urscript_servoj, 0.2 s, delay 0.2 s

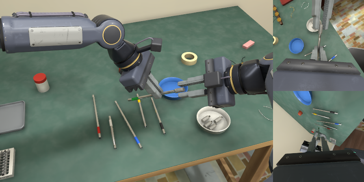R joints 21 60 23 53 19 75 -143, 630 -145 171, 0 85 -53, -78 -33 -53, 19. L joints 2 67 42 64 -41 49 -50, 628 -75 137, 17 -51 -84, -98 -9 -15, 7. Torso joints 521. Camera 131 -233 655, 65 29 -70, 38 -92 -2
servoj([0.3728, 1.0459, 0.3973, 0.9293, 0.3246, 1.3168, -2.4952]) # right
rq_move(212) # right
servoj([0.0348, 1.1702, 0.7405, 1.1103, -0.7161, 0.8580, -0.8747]) # left
rq_move(240) # left
set_torso([0.521])

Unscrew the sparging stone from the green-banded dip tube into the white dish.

servoj([0.2861, 1.0221, 0.2034, 0.9297, 0.4828, 1.3450, -1.5584]) # right
rq_move(255) # left
